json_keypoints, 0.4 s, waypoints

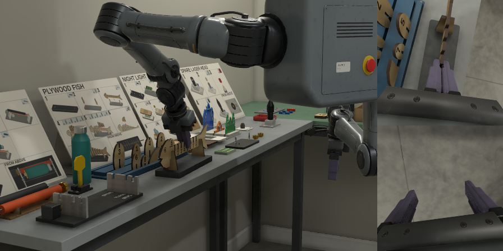R 324 -431 812, 9 -1 -100, 60 -80 6, 94. L 523 54 942, 26 -46 -85, -87 -50 0, 6. Base. Camera -1063 1220 1321, 79 -59 -16, -60 -80 -1
{"right": {"points": [313.5, -429.1, 931.4, 289.9, -385.1, 808.3, 358.3, -476.0, 815.5]}, "left": {"points": [492.3, 108.5, 1043.9, 512.2, 47.4, 941.8, 534.4, 60.1, 941.7]}, "base": [0.0, 0.0, 0.000]}

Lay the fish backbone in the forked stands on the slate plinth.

{"right": {"points": [313.2, -429.0, 931.8, 289.6, -384.9, 808.7, 357.9, -475.9, 815.8]}, "left": {"points": [491.9, 108.5, 1043.1, 506.8, 44.5, 941.0, 539.2, 63.0, 940.9]}, "base": [0.0, -0.1, 0.000]}
